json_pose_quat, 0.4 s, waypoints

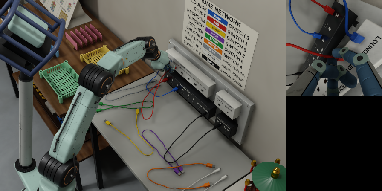R 652 205 227, 57 -1 -82, 82 1 57, 14, tips 0 28 102, 7 0 146, -10 1 146. Base. Camera -269 -919 1465, 40 59 -70, 83 -56 1
{"arm": {"position": [0.652, 0.205, 0.227], "rotation": [0.216, 0.672, 0.679, 0.204], "gripper": 0.014, "thumb": [0.000, 0.028, 0.102], "index": [0.007, 0.000, 0.146], "middle": [-0.010, 0.001, 0.146]}, "base": [0.000, 0.000, 0.000]}

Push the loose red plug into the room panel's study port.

{"arm": {"position": [0.650, 0.205, 0.227], "rotation": [0.215, 0.672, 0.679, 0.203], "gripper": 0.031, "index": [0.019, 0.007, 0.144], "middle": [-0.021, 0.007, 0.145]}}
